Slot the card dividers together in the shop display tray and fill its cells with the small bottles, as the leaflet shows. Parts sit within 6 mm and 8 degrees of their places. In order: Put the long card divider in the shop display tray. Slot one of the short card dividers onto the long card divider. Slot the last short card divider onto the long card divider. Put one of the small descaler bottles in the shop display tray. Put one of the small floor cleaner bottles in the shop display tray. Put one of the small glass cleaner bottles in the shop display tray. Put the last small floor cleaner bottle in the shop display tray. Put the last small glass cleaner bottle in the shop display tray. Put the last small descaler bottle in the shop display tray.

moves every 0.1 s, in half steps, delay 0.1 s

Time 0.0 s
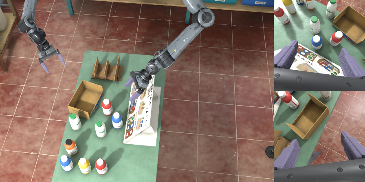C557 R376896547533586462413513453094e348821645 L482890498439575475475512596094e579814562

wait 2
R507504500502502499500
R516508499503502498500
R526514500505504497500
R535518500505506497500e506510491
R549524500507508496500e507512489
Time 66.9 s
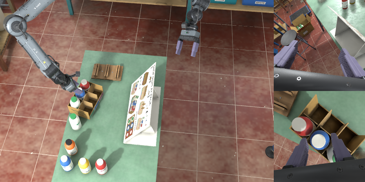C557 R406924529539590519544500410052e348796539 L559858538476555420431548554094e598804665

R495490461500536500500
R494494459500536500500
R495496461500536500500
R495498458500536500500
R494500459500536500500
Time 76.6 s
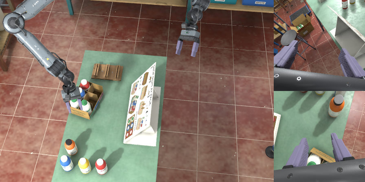C557 R409905479512590458404500473052e349794538 L559859538476555420431548554094e598804665

R478450415500522500500e520484476
R480450414500520500500e524486474
R482448413500520500500e525492475
R479450417500520500500e528500476
R481450415500520500500e534498472
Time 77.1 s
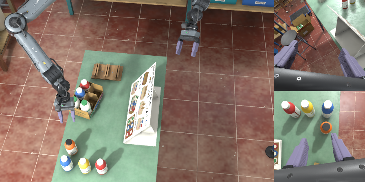C557 R403891455503590456400500493052e354791532 L559859538476555420431548554094e598804665

R479450417501520502500
R481448415499520503500
R480452418498520501500
R482456424500518500500
R487464440500514500500
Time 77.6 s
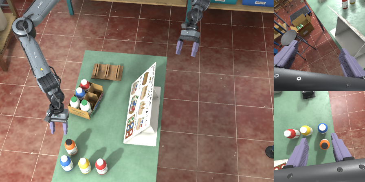C557 R398877432495590456401500512052e366790523 L559858538476555420431548554094e598804665

R491474459498510501500
R493488481
R499496494500502500500
hold
hold
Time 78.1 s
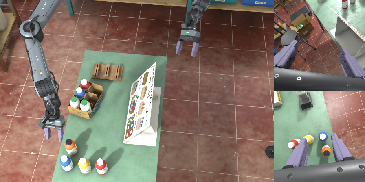C557 R395871422492590457402500520052e374789519 L559859538476555420431548554094e598804665

hold
R498506501e500504500 L500506500e500506500
R500516500e500514500 L500516500e500516500
R500526500e500526500 L500526500e500528500
R500536500e500534500 L500536500e500536500
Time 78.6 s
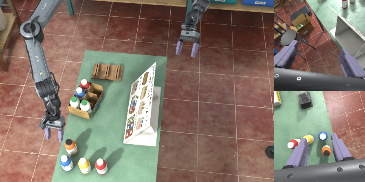C557 R395873422491590457402500520052e375790518 L559860538476555420431548554094e598806665

R500544500e502540499 L500544500e500540500
R500550500e502544499 L500550500e499544498
R500548500e502544499 L500548500e500544500
R500542500e500544500 L500542500e500542500
R500538500e500542500 L500538500e500540500
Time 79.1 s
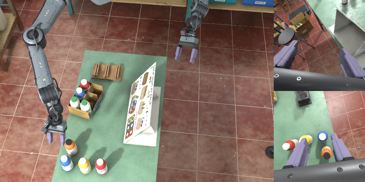C557 R395885422491590457402500520052e375802518 L559873538476555420431548554094e598817665

R500540500e500540500 L500540500e500540500
R500542500e500540500 L500542500e500542500
R500542500e500542500 L500542500e500542500
R500538500e500540500 L500538500e500540500
R500540500e500540500 L500538500e500540500
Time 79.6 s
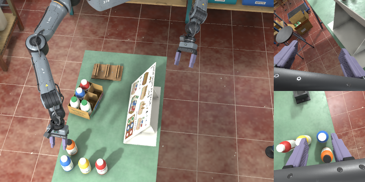C557 R395897422492590457402500520052e375813518 L559884538476555420431548554094e597828665

R500540500e500540500 L500540500e500540500
R500538500e500540500 L500538500e500538500
R500536500e500538500 L500536500e500538500
R500540500e500538500 L500540500e500540500
R500540500e500540500 L500542500e500540500
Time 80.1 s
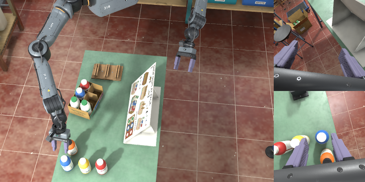C557 R395907422491590457402500520052e375824518 L559895538476555420431548554094e597839665

R500538500e500538500 L500538500e500538500
R500536500e500538500 L500534500e500538500
R500536500e500538500 L500536500e500538500
R500532500e500534500 L500532500e500534500
R500522500e497528499 L500524500e503528501
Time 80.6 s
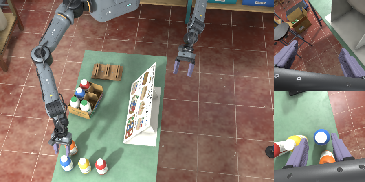C557 R395917422491590457402500520052e375835518 L559904538476555420431548554094e597850665

R500512500e497518499 L500512500e503518501
hold
hold
hold
hold
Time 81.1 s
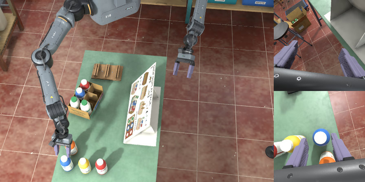C557 R395921422491590457402500520052e374839518 L559908538476555420431548554094e598854665

R500504500
R498518492
R496534486
R498540489
R499538498
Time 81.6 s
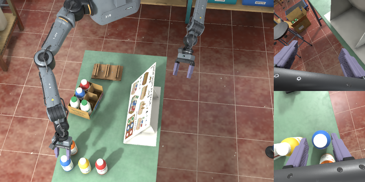C557 R395925421492590457402500520052e377841518 L559908538476555420431548554094e598854665

R500528500
R498520501
hold
hold
R500500500
